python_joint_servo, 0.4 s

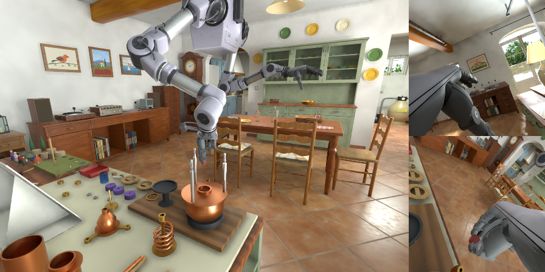R joints -39 45 106 74 -78 -119, 101 -397 191, 0 0 -100, -49 87 0, 14, tips 14 30 124, 21 58 126, 5 60 126, -12 43 56, -28 40 51. L joints -20 6 135 12 -34 12, 457 248 486, 66 -26 -71, -75 -13 -65, 96, tips 15 12 123, 26 -105 124, 5 -106 125, -16 -106 122, -40 -102 103. Torso joints 766. Base. Camera 430 -1043 467, -43 87 -25, 90 44 -1
right.servo_j([-0.689, 0.789, 1.852, 1.296, -1.356, -2.084])
right.gripper.move(0.014)
right.move_thumb(0.014, 0.030, 0.124)
right.move_index(0.021, 0.058, 0.126)
right.move_middle(0.005, 0.060, 0.126)
right.move_ring(-0.012, 0.043, 0.056)
right.move_little(-0.028, 0.040, 0.051)
left.servo_j([-0.350, 0.107, 2.351, 0.201, -0.601, 0.207])
left.gripper.move(0.096)
left.move_thumb(0.015, 0.012, 0.123)
left.move_index(0.026, -0.105, 0.124)
left.move_middle(0.005, -0.106, 0.125)
left.move_ring(-0.016, -0.106, 0.122)
left.move_little(-0.040, -0.102, 0.103)
torso.move(0.766)
base.move(0.000, 0.000, 0.000)

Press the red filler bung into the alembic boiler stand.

right.servo_j([-0.692, 0.793, 1.852, 1.299, -1.351, -2.085])
right.gripper.move(0.000)
right.move_thumb(0.017, 0.048, 0.118)
right.move_index(0.020, 0.046, 0.121)
right.move_middle(0.005, 0.054, 0.123)
right.move_ring(-0.012, 0.042, 0.056)
right.move_little(-0.027, 0.039, 0.052)
left.servo_j([-0.350, 0.100, 2.352, 0.200, -0.604, 0.201])
base.move(-0.005, 0.009, 0.130)
